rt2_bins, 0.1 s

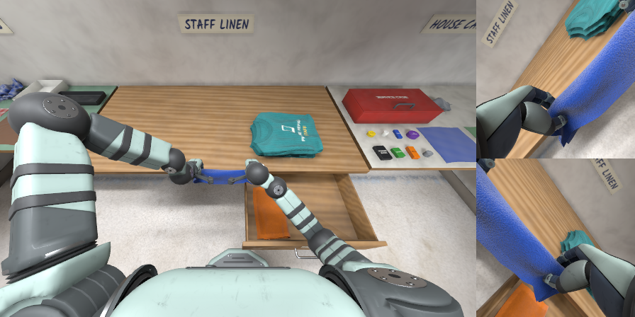R 472 -45 902, 1 0 -100, 100 1 1, 10, tips 14 30 104, 16 52 105, 3 52 105, -11 48 103. L 472 165 904, 0 0 -100, -100 0 0, 10, tips 14 -31 103, 19 -53 105, 4 -53 105, -11 -51 103. Base. Head 0 55. Camera 126 2 1517, 57 0 -82, 0 -100 0

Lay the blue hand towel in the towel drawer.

0 128 128 128 128 128 128 255 128 128 128 128 128 128 128 128 128 128 128 128 128 128 128 128 128 128 254 128 128 128 128 128 128 128 128 128 128 128 128 128 103 128 128 128
